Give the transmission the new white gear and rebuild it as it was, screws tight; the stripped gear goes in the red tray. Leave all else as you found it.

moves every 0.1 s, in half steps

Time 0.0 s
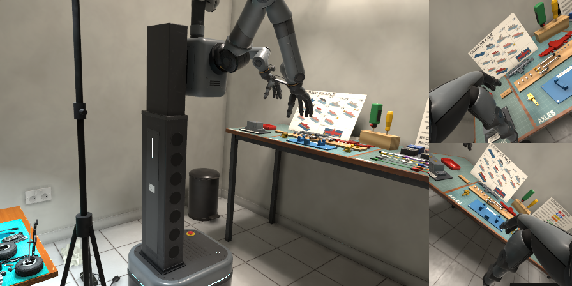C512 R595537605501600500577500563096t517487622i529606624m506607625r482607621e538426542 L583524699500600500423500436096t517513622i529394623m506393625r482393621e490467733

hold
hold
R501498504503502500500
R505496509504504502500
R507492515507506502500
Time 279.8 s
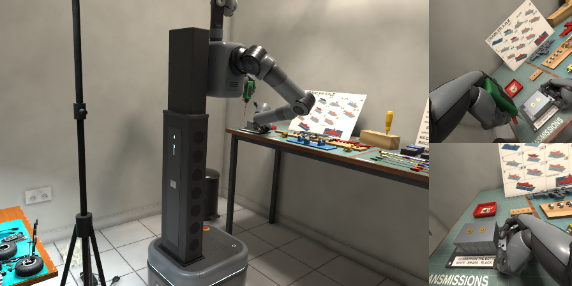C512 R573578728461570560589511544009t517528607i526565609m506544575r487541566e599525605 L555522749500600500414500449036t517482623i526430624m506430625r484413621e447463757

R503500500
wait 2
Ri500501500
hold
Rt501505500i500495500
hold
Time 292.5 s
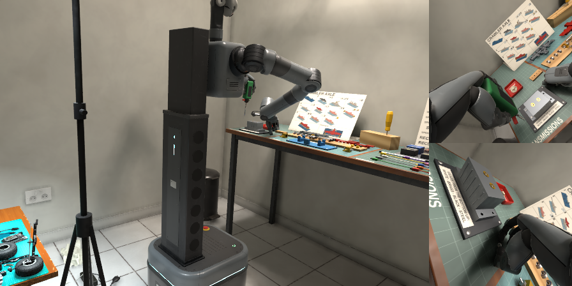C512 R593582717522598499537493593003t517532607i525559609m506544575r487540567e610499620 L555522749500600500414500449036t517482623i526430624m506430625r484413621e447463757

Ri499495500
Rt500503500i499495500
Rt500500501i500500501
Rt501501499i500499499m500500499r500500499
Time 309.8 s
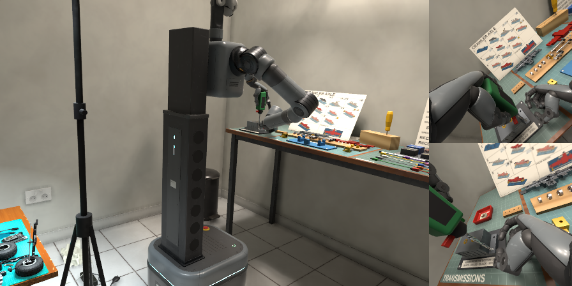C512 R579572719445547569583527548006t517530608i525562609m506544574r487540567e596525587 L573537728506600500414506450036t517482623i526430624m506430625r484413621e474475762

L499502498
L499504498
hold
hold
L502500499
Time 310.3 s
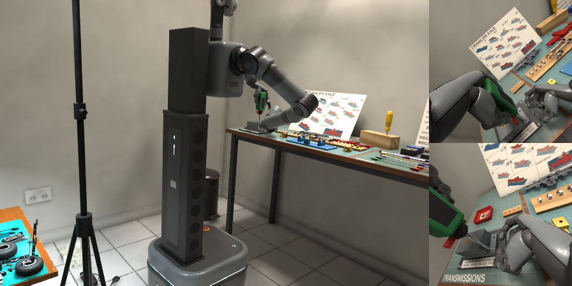C512 R578572719445547569583527548006t517530608i525562609m506544574r487540567e596525587 L573537727506600500414506450036t517482623i526430624m506430625r484413621e474476762

hold
L502500499
L502500499
L504500499
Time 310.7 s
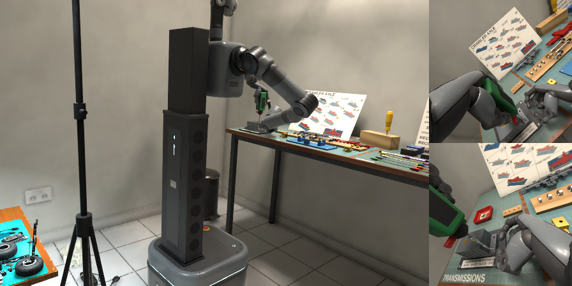C512 R578572719445547569583527548006t517530608i525562609m506544574r487540567e596525587 L573537727506600500414505450036t516482623i526430624m506430625r484413621e474476762

L504500499
L504500499
hold
L503500498
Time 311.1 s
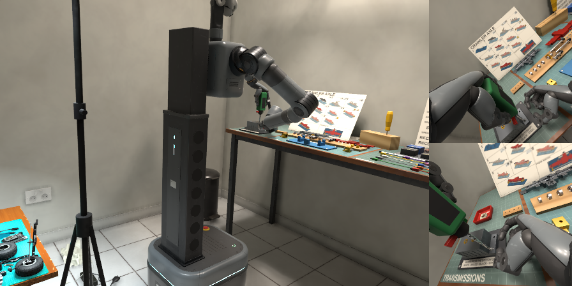C512 R578572719445547569583527548006t517530608i525562609m506544574r487540567e596525587 L574537727506600500414505450036t516482623i526430624m506430625r484413621e475476762

L503500498
hold
L503500500
hold
hold
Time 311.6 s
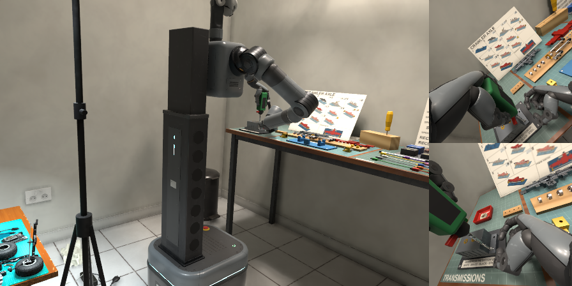C512 R578572719445547569583527548006t517530608i525562609m506544574r487540567e596525587 L574537727505600500414505450036t516482623i526430624m506430625r484413621e476476762

hold
L502498499
hold
hold
L500496500
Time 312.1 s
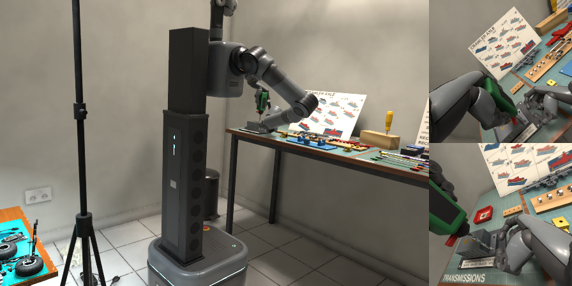C512 R578572719445547569583527548006t517530608i525562609m506544574r487540567e596525587 L574537727505600500414505450036t516482623i526430624m506430625r484413621e476476762

hold
hold
L500498500
hold
hold
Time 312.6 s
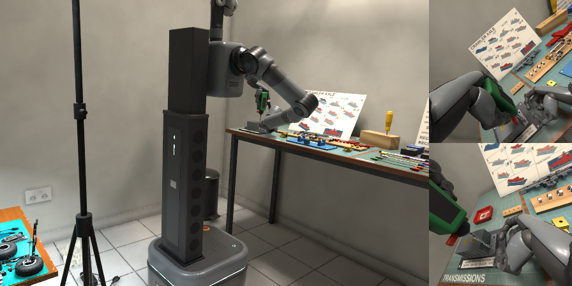C512 R579572719445547569583527548006t517530608i525562609m506544574r487540567e596525587 L574537727506600500414505450036t516482623i526430624m506430625r484413621e475476762

L500494500
L500492500
L500490500
L499490498
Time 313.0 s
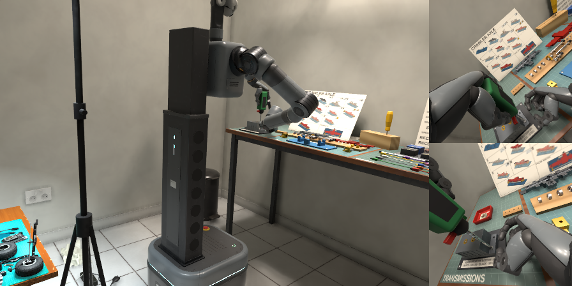C512 R579572719445547569583527548006t517530608i525562609m506544574r487540567e596525587 L574536727506600500414506450036t516482623i526430624m506430625r484413621e475476762

L499492498
hold
hold
L497500502
L495504504497498500500
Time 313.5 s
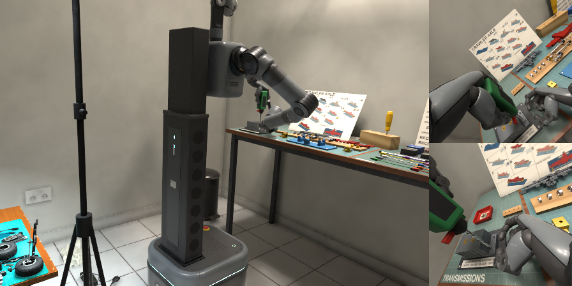C512 R579572719445547569583527548006t517530608i525562609m506544574r487540567e596525587 L574536727506600500414506450036t516482623i526430624m506430625r484413621e475475762

L497510502
L498514501
L499518498
L499522498
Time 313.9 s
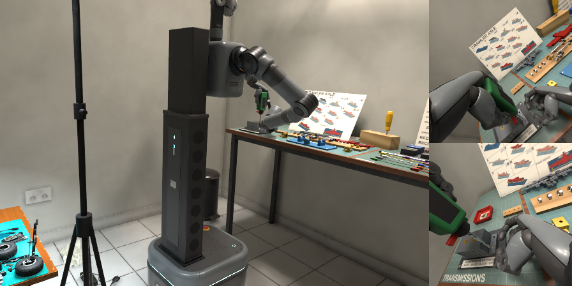C512 R578572719445547569583527548006t517530608i525562609m506544574r487540567e596525587 L574537727507600499414506449036t517482623i526430624m506430625r484413621e474476762

hold
L498522501
hold
hold
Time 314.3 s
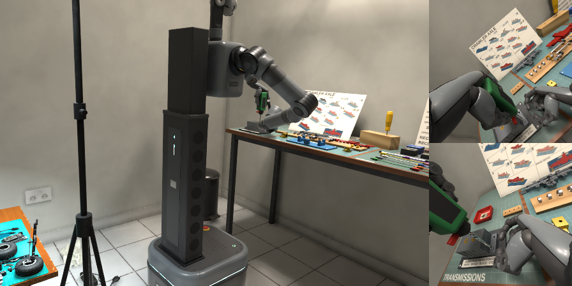C512 R578572719445547569583527548006t517530608i525562609m506544574r487540567e596525587 L574537727507600500414506449036t516482623i526430624m506430624r484413621e475477762

hold
hold
L498522504
hold
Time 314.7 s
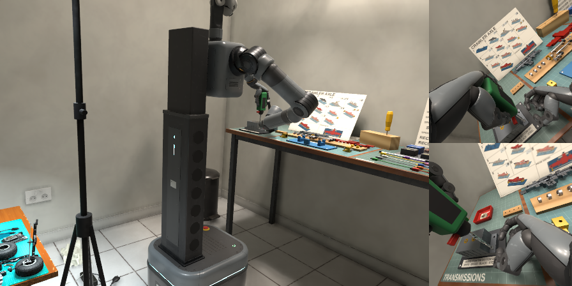C512 R578572719445547569583527548006t517530608i525562609m506544574r487540567e596525587 L574538727507600500414506449036t516482623i526430624m506430624r484413621e475477762

hold
hold
hold
L498522501
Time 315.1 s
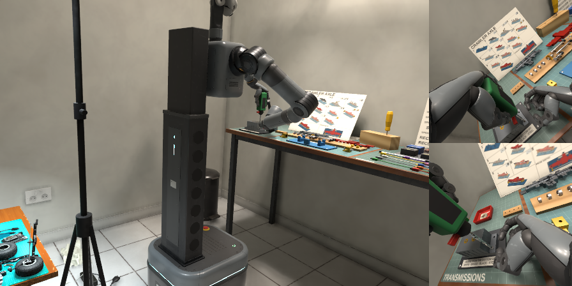C512 R578572719445547569583527548006t517530608i525562609m506544574r487540567e596525587 L574538727507600499414506449036t516482623i526430624m506430624r484413621e475477762

hold
hold
hold
hold
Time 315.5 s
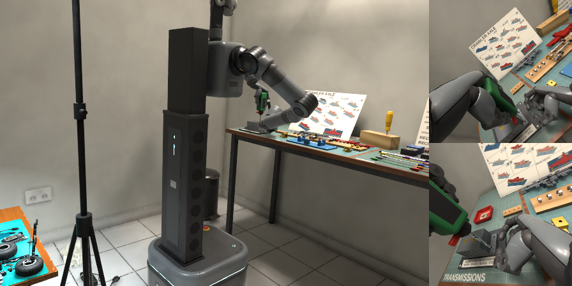C512 R578572719445547569583527548006t517530608i525562609m506544574r487540567e596525587 L574538727507600500414506449036t516482623i526430624m506430624r484413621e475477762

hold
hold
hold
L498520501
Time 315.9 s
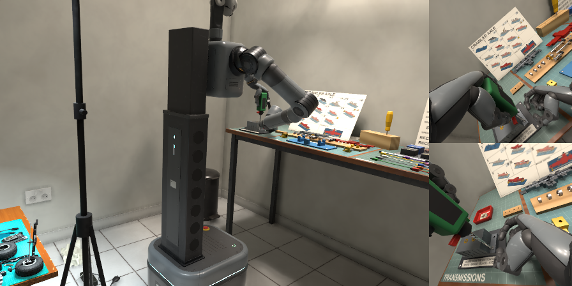C512 R578572719445547569583527548006t517530608i525562609m506544574r487540567e596525587 L574538727507600500414506449036t516482623i526430624m506430624r484413621e475477762

hold
L498520501
hold
hold
